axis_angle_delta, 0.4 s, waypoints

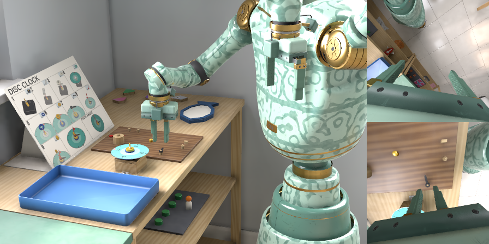R 420 -250 69, 1 0 -100, -82 58 0, 27. L 335 339 394, 0 0 -100, 0 100 0, 110. Base. Camera 1063 1480 825, -36 -86 -36, -92 40 -3

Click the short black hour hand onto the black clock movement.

right position: 0.3 -0.2 -3.7; rotation: -0.06 0.06 1.00 0.4
left position: 0.0 0.0 0.0
base: 0.0 0.0 0.0
